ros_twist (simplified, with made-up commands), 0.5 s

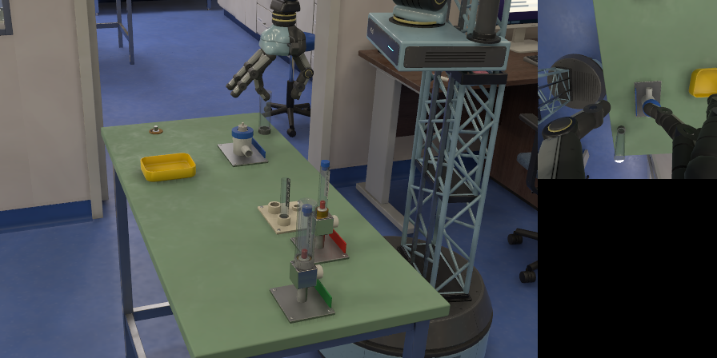R 491 265 199, 1 1 -100, 99 11 1, 55, tips 0 -41 176, 30 125 157, 0 38 178, -30 125 157. Camera 759 2028 791, -12 -90 -43, -99 12 3

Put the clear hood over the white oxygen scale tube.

twist: {linear: {x: 0.012, y: -0.232, z: -0.043}, angular: {x: -0.01, y: 0.00, z: 0.31}}
gripper: {position: 0.056}
thumb: {thumb_x: 0.000, thumb_y: 0.000, thumb_z: 0.000}
index: {index_x: 0.000, index_y: 0.000, index_z: 0.000}
middle: {middle_x: 0.000, middle_y: 0.000, middle_z: 0.000}
ring: {ring_x: 0.000, ring_y: 0.000, ring_z: 0.000}
